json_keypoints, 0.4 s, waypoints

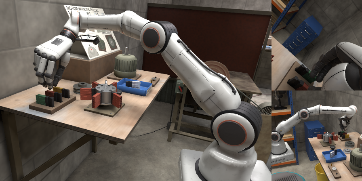R 726 -179 894, 20 10 -98, 16 98 13, 20, tips 22 46 177, 34 87 178, 9 87 178, -14 58 93, -31 55 84. Base. Camera 298 549 1185, 10 -93 -35, -99 -14 8
{"arm": {"points": [702.2, -190.9, 1010.7, 722.6, -198.8, 891.1, 728.8, -160.1, 896.1], "thumb": [21.6, 46.3, 176.6], "index": [33.7, 87.2, 177.9], "middle": [9.5, 87.0, 177.8], "ring": [-14.0, 57.6, 93.4], "little": [-30.6, 55.4, 84.1]}, "base": [0.0, 0.0, 0.000]}

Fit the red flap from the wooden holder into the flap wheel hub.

{"arm": {"points": [703.4, -190.3, 970.9, 723.9, -199.4, 851.3, 730.5, -160.4, 856.1], "thumb": [21.7, 46.3, 176.6], "index": [33.6, 87.0, 177.8], "ring": [-14.1, 57.6, 93.4], "little": [-30.3, 55.4, 83.9]}, "base": [-0.2, -0.1, -0.001]}
